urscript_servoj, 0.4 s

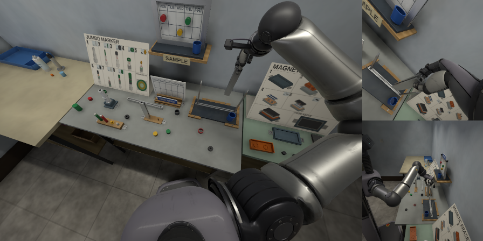R joints 135 76 73 112 -103 -93 60, 464 -308 1121, 0 1 -100, 88 -47 0, 12, tips 13 27 105, 20 51 106, 6 52 105, -8 35 49. Torso joints 752. Base. Head -12 59. Camera 117 -16 1409, 51 -10 -86, -20 -98 0
servoj([2.3569, 1.3185, 1.2712, 1.9631, -1.7923, -1.6202, 1.0467])
rq_move(216)
set_thumb([0.013, 0.027, 0.105])
set_index([0.020, 0.051, 0.106])
set_middle([0.006, 0.052, 0.105])
set_ring([-0.008, 0.035, 0.049])
set_torso([0.752])
set_base([0.000, 0.000, 0.0000])
set_head([-0.2056, 1.0283])

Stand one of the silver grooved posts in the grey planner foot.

servoj([2.4409, 1.4093, 1.2851, 1.7576, -1.7977, -1.6495, 0.7341])
rq_move(255)
set_thumb([0.014, 0.033, 0.103])
set_index([0.019, 0.047, 0.104])
set_middle([0.005, 0.048, 0.104])
set_base([0.000, 0.000, 0.0001])
